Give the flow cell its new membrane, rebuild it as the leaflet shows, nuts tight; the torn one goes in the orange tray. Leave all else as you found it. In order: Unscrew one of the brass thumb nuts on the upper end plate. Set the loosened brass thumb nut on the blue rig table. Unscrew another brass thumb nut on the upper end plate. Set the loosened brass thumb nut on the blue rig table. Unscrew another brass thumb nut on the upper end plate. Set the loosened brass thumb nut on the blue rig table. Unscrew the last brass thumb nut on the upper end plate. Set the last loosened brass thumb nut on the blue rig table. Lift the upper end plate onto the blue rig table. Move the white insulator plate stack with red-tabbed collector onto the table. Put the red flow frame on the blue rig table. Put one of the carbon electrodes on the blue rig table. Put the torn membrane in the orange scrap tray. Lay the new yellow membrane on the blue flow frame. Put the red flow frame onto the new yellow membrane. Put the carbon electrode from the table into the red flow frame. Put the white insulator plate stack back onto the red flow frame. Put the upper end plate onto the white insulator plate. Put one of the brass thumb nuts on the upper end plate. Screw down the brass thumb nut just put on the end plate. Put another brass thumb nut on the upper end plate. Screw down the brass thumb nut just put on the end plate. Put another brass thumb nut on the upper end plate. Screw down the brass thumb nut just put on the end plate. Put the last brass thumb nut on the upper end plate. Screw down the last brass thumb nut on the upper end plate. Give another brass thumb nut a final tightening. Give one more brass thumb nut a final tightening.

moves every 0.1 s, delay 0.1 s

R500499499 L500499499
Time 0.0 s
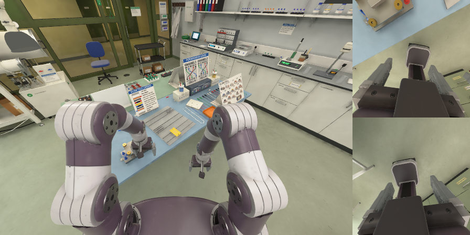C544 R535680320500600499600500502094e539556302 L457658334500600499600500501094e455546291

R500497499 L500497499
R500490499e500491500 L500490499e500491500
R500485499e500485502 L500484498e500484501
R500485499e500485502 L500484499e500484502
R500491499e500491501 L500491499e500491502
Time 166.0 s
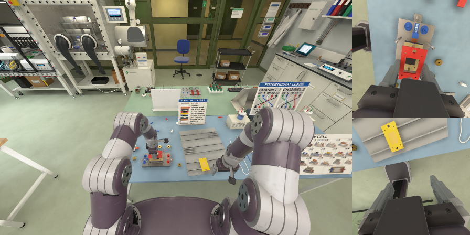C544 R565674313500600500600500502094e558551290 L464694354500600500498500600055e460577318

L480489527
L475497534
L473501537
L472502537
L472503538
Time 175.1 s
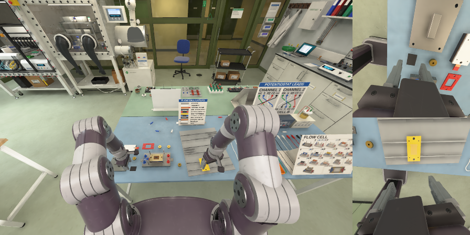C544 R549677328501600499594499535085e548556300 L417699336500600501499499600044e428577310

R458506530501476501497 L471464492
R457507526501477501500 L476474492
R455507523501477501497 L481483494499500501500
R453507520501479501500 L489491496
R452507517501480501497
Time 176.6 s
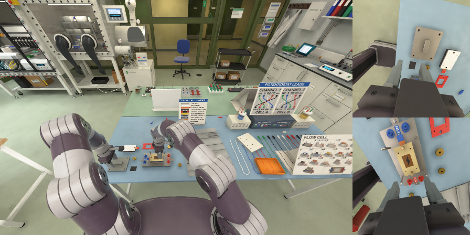C544 R473691353501600499508501600064e504586313 L403683332500600500499500600044e424566300

R486502500500495502500
R496500499500498501500
hold
hold
hold
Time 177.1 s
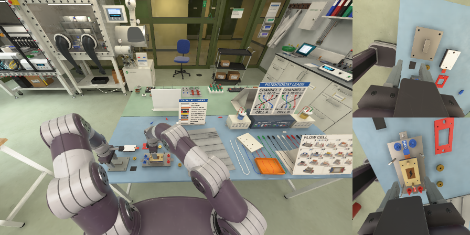C544 R465692353500600500498500600064e500591313 L403683332500600500499500600044e424566300

hold
L502499499
R502498499
hold
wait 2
R500511499
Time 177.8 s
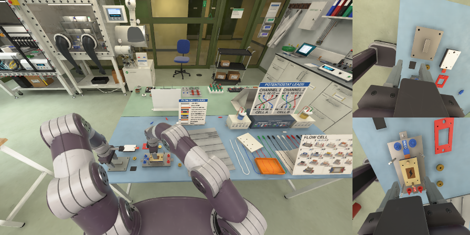C544 R465692353500600500498500600064e501590313 L403683332500600500499500600044e424566300

R500522498501499500500
R500525497
R500523498
R500520499
R501516499
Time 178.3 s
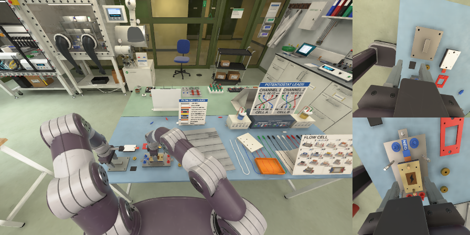C544 R465703353500600500497500600064e499598314 L403683332500600500499500600044e424566300

R501509499
hold
R501499499
hold
hold
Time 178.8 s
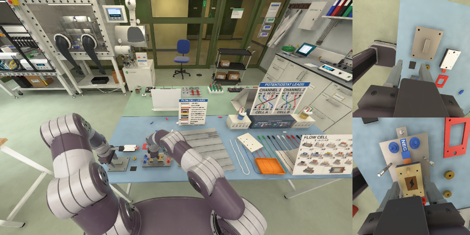C544 R465707353500600500497500600064e498602314 L403683332500600500499500600044e424566300

hold
hold
hold
R501499499500499500489
hold
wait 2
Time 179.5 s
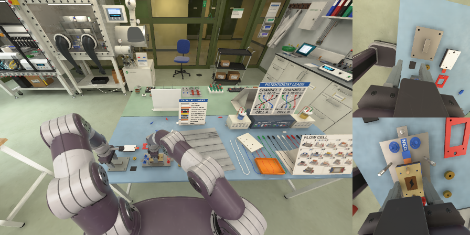C544 R465707353500600500496500600056e498602314 L403683332500600500499500600044e424566300

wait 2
R501496499
R501492499
R501490499
R501491499
R501494499
hold
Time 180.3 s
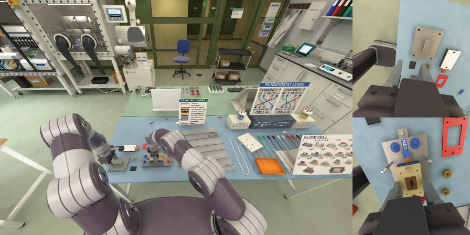C544 R465704353500600500496500600056e499599314 L403683332500600500499500600044e424566300

hold
R501492499500507500500
R501484499500514500500
R502480498500517500500
R504478498500518501500
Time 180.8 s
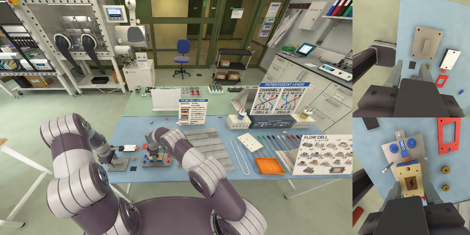C544 R465701353500600500507500600056e499597313 L403683332500600500499500600044e424566300

R515478498499518501500
R530482497499517500500
R542489497500520500500
R550497496500523500500
R552501495499524499500
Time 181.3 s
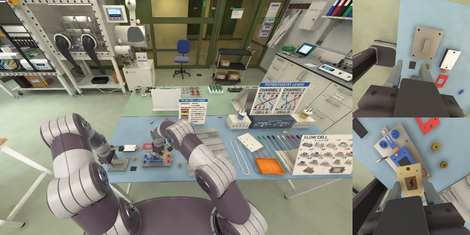C544 R476691352499600500542500591056e507584313 L403683332500600500499500600044e424566300

R552502495499525499500
R552503496500525500500
R552503496500525500500
R553502496500525499500
R553503495500525499500
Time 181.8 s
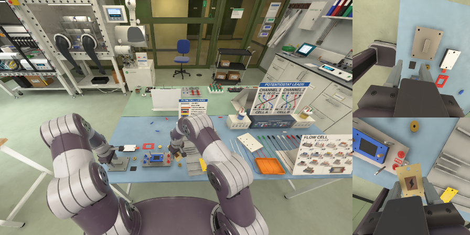C544 R504692350499600500579501561056e521577315 L403683332500600500499500600044e424566300

R552503495499525499500
R553503496499525499500
R553504496500525499500
R553504495500525499500
R553503495500525500500
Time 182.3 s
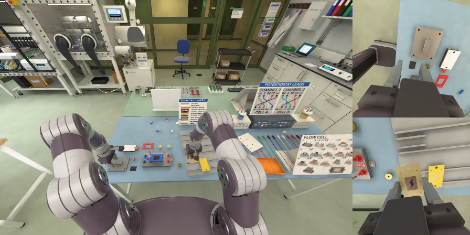C544 R532694349500600500598500518056e538574317 L403683332500600500499500600044e423566300

R553503496500525500500
R553503495500524499500
R553504495500524499500
R553504495500525499500
R553503495500526499500
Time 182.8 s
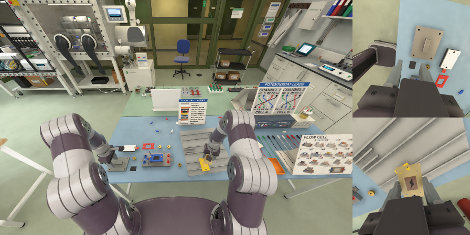C544 R560696347499600500596501471056e557575318 L403683332500600500499500600044e423566300

R552503496500525499500
R552503496500524499500
R553503495500525499500
R552504494500525499500
R553503495500525499500
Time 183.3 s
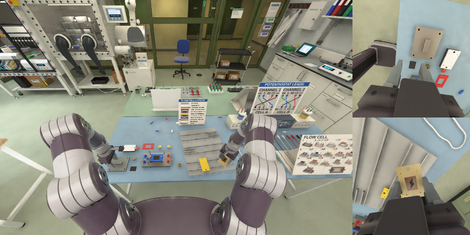C544 R588698345499600500571501429056e575579315 L403683332500600500499500600044e423566300

R552503496500525499500
R552503496500525499500
R552503495500524499500
R551503495500524499500 L500499499
R549503495500524499500
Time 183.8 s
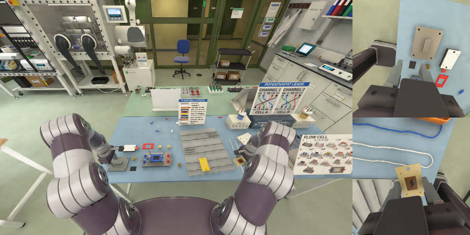C544 R616700343499600500530500405056e592586311 L403683332500600500499500600044e423566300

R541506496500520499500
R529508497500514499500
R514506498500507499500
R505501499
R500499499
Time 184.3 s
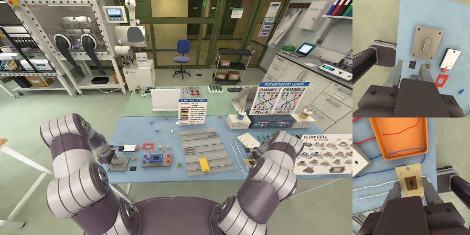C544 R634704342499600500499500400056e601595308 L402682332500600500499500600044e422566300

hold
hold
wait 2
R499499499
hold
hold
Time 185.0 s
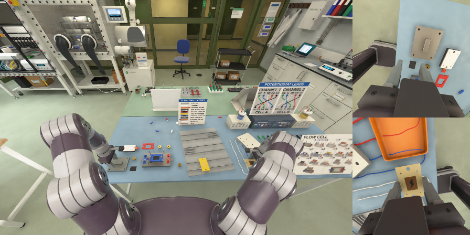C544 R634704342500600500499500400056e601595308 L403683332500600500499500600044e423566300

R499499499
hold
B500496500
B500484500
B500469501
B500457501
B500449501
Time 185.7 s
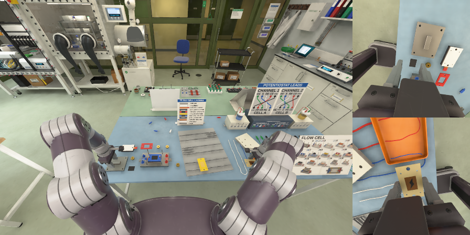C544 R636703342501600500499500400056e604595308 L404683332501600500499500600044e426566301

B500450501
B500455501
B500468501
B500485501
hold
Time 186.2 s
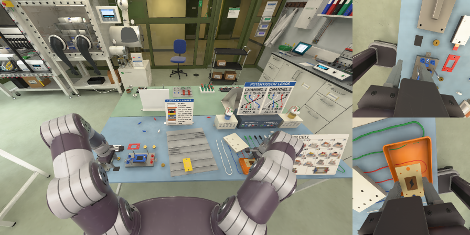C544 R632705342499600500499500400056e598595308 L401682332499600500499500600044e419566300

hold
hold
hold
hold
hold
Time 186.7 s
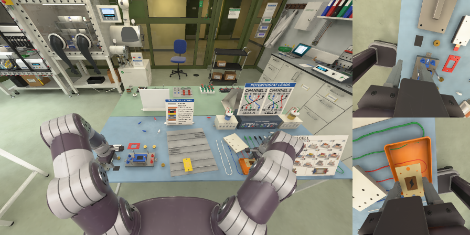C544 R635703342500600500499500400056e602595308 L403683332500600500499500600044e424566301

hold
hold
R503507497
R508517495
R508521496501501500500
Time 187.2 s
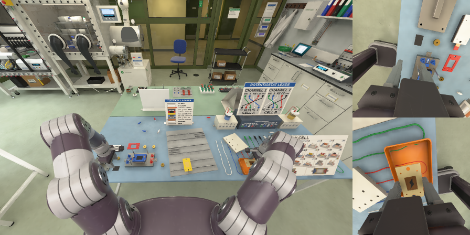C544 R635705342500600500499500400056e602597308 L403683332500600500499500600044e423566301

R504521498
R501518499500500499500
R499515499
R499508499
hold
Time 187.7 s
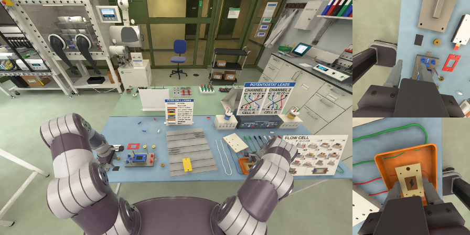C544 R637716341500600500498500400056e604607309 L402683332500600500499500600044e423566300

hold
hold
hold
R499498499500500500507
hold
hold
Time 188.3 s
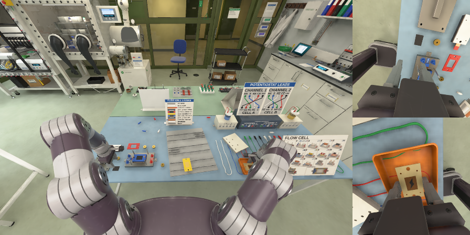C544 R637717341500600500498500400063e604607309 L403683332500600500499500600044e423566300

hold
hold
R500487499
R497476499501499500500
R485474500500491500500
R471477501500483500500
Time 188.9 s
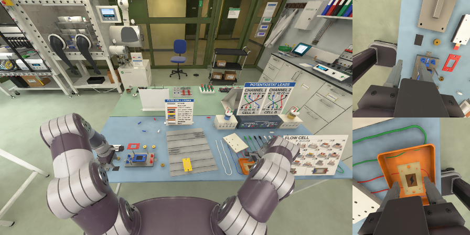C544 R637712341500600501499501400063e603602308 L402683332500600500499500600044e423566300

R458485502500476501500
R450492502499471501503
R448496502499469500500
R448497502500468500500
R447496502500468501500
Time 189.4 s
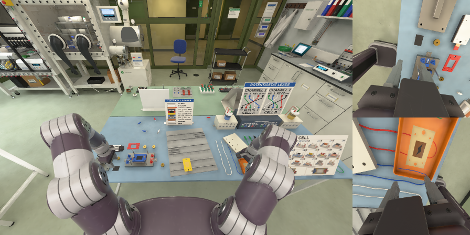C544 R615705342501600500544500410066e592588311 L403683332500600500499500600044e423566301

R447496501499468501500
R447497502499468501500
R447497502500468501503
R447496502500469501500
R447496502500469501500
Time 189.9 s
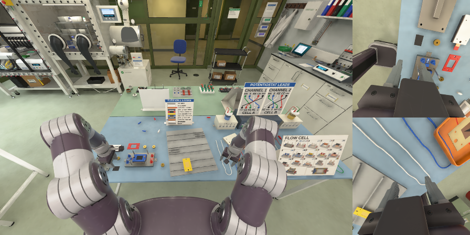C544 R587703343500600500587500451069e575582316 L403683332500600500499500600044e423566300

R448497502500469501500
R450498501499470501500
R460501501500476501500
R471504500500482501500
R484503500500490501500
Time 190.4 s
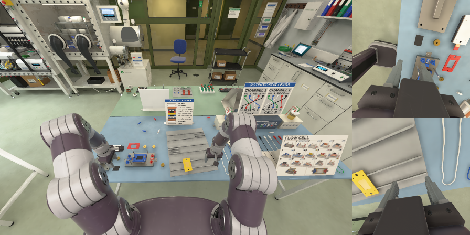C544 R561702344500600500600500504069e557579319 L403683332500600500499500600044e423566300

R495501500
R500500499
hold
R500499499500500500500
hold
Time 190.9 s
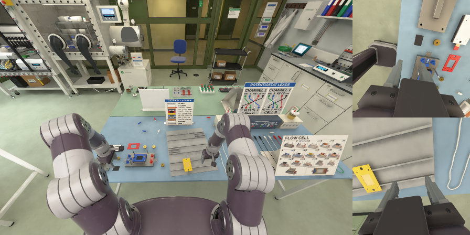C544 R556703344499600500599501512069e555580320 L403683332500600500499500600044e423566300

B500504500
B500515500
B500530500
R496498499 B501543501
B501551501
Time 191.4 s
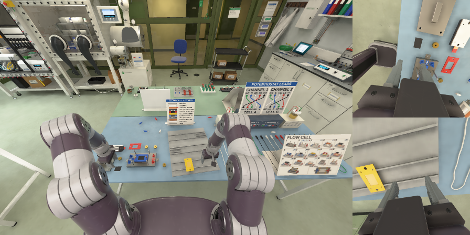C544 R554703344499600500599501512069e551580320 L401682332499600500499500600044e420566300

B501552501
B501546501
B500535501
B500520501
hold
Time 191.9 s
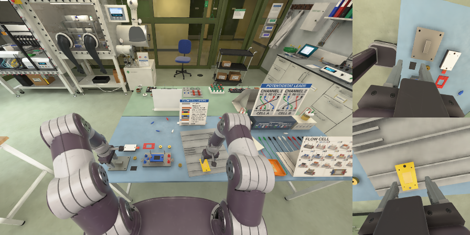C544 R558703344500600500599500513069e558580319 L404683332500600500499500600044e426566300

hold
hold
hold
hold
hold
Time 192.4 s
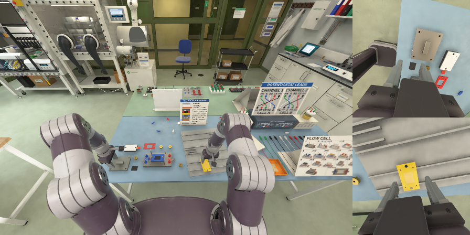C544 R556703344499600500599501513069e554580320 L402682332500600500499500600044e422566300

hold
hold
R500508497
R499516496500499500500
R498519496
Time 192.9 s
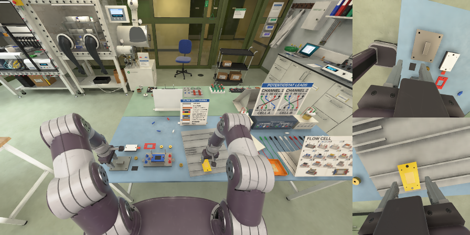C544 R556704344500600500599500513069e554581320 L403683332500600500499500600044e423566301

R498518496
R499515497
R500512498
R501507499
hold
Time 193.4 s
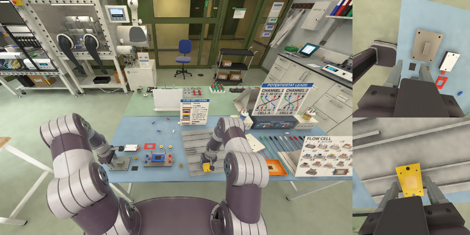C544 R555714343500600499599500513069e554589323 L403683332500600500499500600044e423566300

hold
hold
R500499499
R500499499500499500484
hold
hold
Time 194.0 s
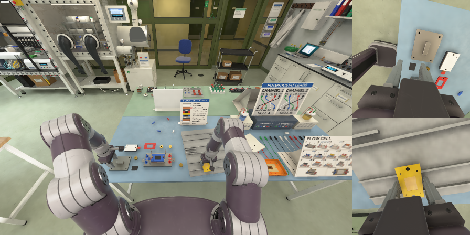C544 R555715343500600500599500514055e554590324 L403683332500600500499500600044e423566300

hold
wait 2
R500492499
R498484499
R488478500501495500500
R475475502501489500500
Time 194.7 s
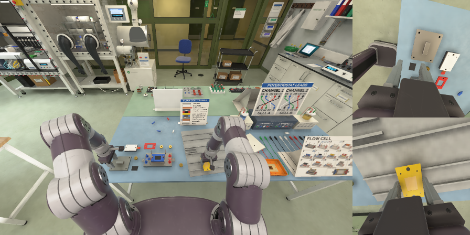C544 R554710343500600500599500515056e554587322 L403683332500600500499500600044e423566300

R463478504500484500500
R455484505499481500500
R453487505499480500500
R452487505500479501500
R452487505500479501500
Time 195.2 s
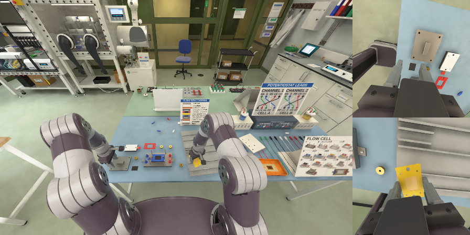C544 R532700345501600500588499547056e539579319 L403683332500600500499500600044e423566300

R452487504500479501500
R452488504500480501500
R451488505499479501500
R452489505499479500500
R452492505500479501500
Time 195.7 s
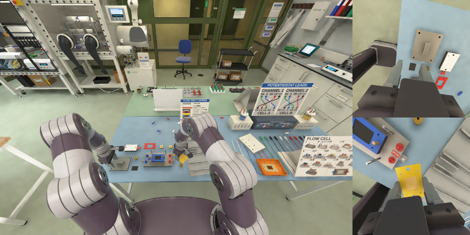C544 R506693349501600500563500577056e523577315 L403683332500600500499500600044e424566301

R451494505500479501500
R451496505500479501500
R451498505500479501500
R452500505500479501500
R459506504501482501500
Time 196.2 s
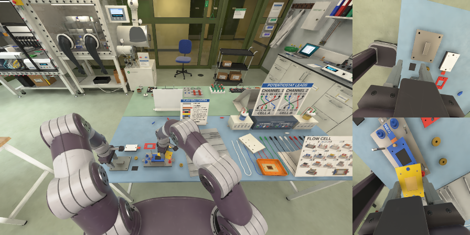C544 R479691352501600500528500596056e509583313 L403683332500600500499500600044e424566300

R469513502501486501500
R483516501500488501500
R496516500500489501500
R501513499501491501500
R501510499501493501500
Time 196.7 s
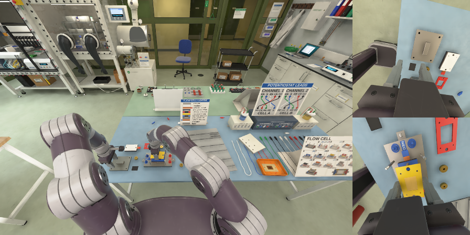C544 R468699353500600500503500600056e501594313 L403683332500600500499500600044e424566300

R501505499
R501501499500499500500
hold
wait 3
R502499499
hold
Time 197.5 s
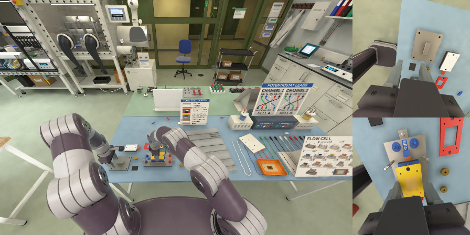C544 R468701353500600500498500600056e501596314 L403683332500600500499500600044e424566300

hold
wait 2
R501500498
R501502498
R501503499
R501504499
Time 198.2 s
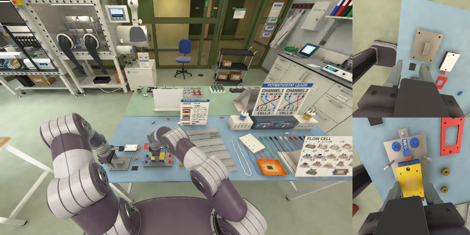C544 R468702353500600500498500600056e501596314 L403683332500600500499500600044e424566300

R501505499
R501505499
R500504500
R500504499
R501504499
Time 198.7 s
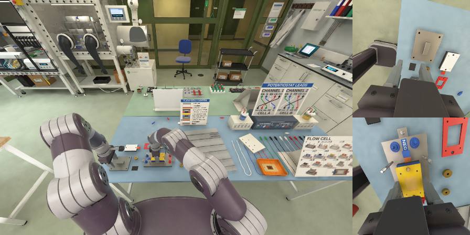C544 R468705353500600500498500600056e500599314 L403683332500600500499500600044e424566300

R502504499
R501504499
R501504499
R501504499
R501503499
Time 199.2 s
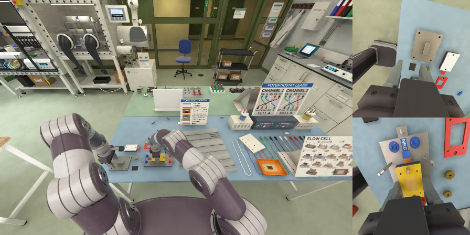C544 R468708353500600500498500600056e500601315 L403683332500600500499500600044e424566300

R501499499
hold
hold
hold
hold
hold
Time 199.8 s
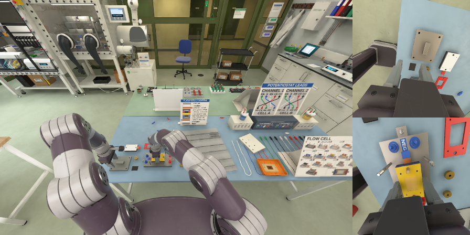C544 R468707353500600500498500600056e500601315 L403683332500600500499500600044e424566300

R501499499500500500509
hold
hold
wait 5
R501487498
R501475498
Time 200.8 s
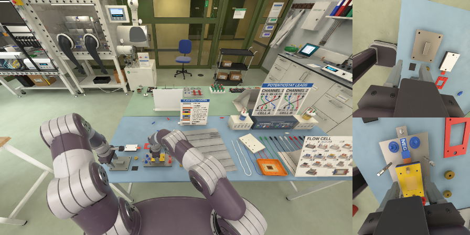C544 R468707353500600500498500600065e500601315 L403683332500600500499500600044e424566300

R501470499
R503469499 L503499501500500500503
R515471496 L510504510
R528476492 L519509521500500500503
R540483489 L527513531
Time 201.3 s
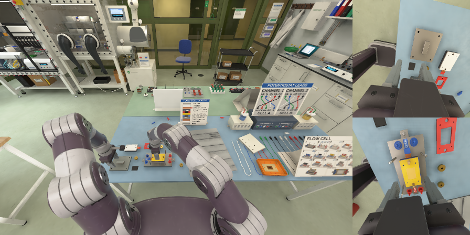C544 R470693352500600500498500600065e503588313 L405684334500600500499500600047e425567302

R548489487 L532515537501500500504
R551492487 L533516538
R552493486 L533516538501501500504
R551494485 L533516538
R551494485 L533516539501500500504
